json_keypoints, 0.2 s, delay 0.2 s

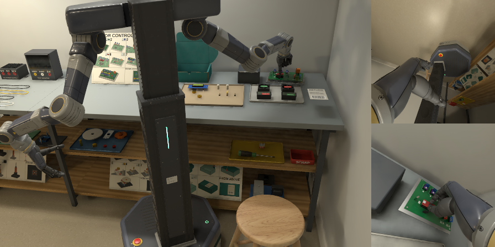R 269 -765 858, 0 -1 -100, 79 -61 0, 0, tips 15 38 125, 16 56 126, 6 43 74, -10 40 66, -21 39 59. L 25 425 748, 26 -89 -38, 48 -23 85, 96, tips 15 12 123, 21 -106 124, 4 -106 125, -13 -107 122, -28 -104 102. Base. Camera -1228 220 1545, 83 -24 -50, -30 -95 -6
{"right": {"points": [268.6, -764.6, 977.9, 260.8, -759.2, 857.8, 276.7, -771.4, 857.9], "thumb": [14.8, 37.7, 124.7], "index": [16.2, 55.9, 125.7], "middle": [6.3, 43.4, 74.0], "ring": [-10.1, 40.5, 66.0], "little": [-21.1, 39.5, 59.4]}, "left": {"points": [-5.9, 531.2, 794.2, 52.9, 411.7, 797.6, -2.4, 438.0, 699.0], "thumb": [15.0, 12.0, 123.1], "index": [21.1, -105.7, 124.2], "middle": [4.0, -106.2, 125.3], "ring": [-12.5, -106.9, 121.5], "little": [-28.1, -104.4, 102.2]}, "base": [0.0, 0.0, 0.000]}

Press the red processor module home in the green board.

{"right": {"points": [268.4, -764.1, 966.9, 260.6, -758.7, 846.9, 276.4, -770.9, 847.0], "thumb": [14.9, 37.9, 124.6], "index": [16.2, 55.5, 125.9], "middle": [6.3, 43.4, 74.1], "ring": [-10.1, 40.4, 65.6], "little": [-20.8, 39.5, 59.5]}, "left": {"points": [-5.9, 531.4, 794.2, 52.8, 411.8, 797.5, -2.4, 438.1, 699.0]}, "base": [0.0, 0.0, 0.001]}
